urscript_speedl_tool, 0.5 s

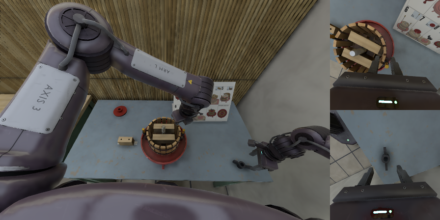R 454 612 148, 0 100 0, 38 0 92, 66. L 80 492 313, -9 97 20, 93 1 37, 31. Base. Camera 733, 0 78 62, 100 0 0

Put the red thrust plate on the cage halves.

speedl(in_tool([0.000, 0.000, 0.000, 0.00, 0.00, 0.00]), a=5) # right
rq_move(102) # right
speedl(in_tool([0.065, -0.030, 0.000, 0.13, -0.15, -0.70]), a=5) # left
rq_move(94) # left
set_base([0.000, 0.000, 0.000])
